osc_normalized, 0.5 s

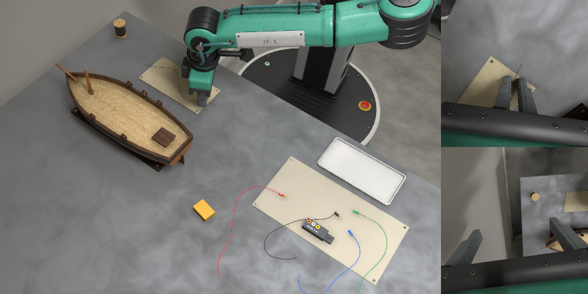R 525 -453 1158, 0 0 -100, 0 100 0, 110. L 625 -78 866, 1 -1 -100, 93 38 0, 12. Camera 1273 316 1778, -50 -26 -83, -50 86 3

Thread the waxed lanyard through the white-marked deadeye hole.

[0.000, 0.000, 0.000, 0.000, 0.000, 0.000, -1.00, -0.002, -0.001, -0.001, 0.001, 0.006, -0.001, 0.92]
